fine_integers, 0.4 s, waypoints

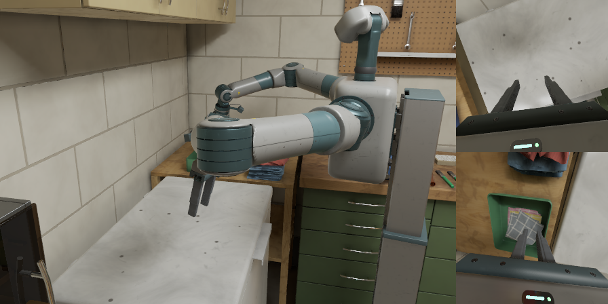R 716 -345 148, 18 -14 -97, -14 98 -17, 23. L 457 339 167, 24 1 -97, 0 -100 -1, 68. Base. Camera -35 1243 665, 38 -87 -30, -91 -40 1
71561,-34546,14790,-2344,29537,-2286,2293,45718,33910,16652,-31138,-26,-3750,6824,0,0,0

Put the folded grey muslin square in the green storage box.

71891,-38601,10525,-1533,30657,-930,1000,45737,33965,16615,-31208,-18,-3597,6824,5,-44,0
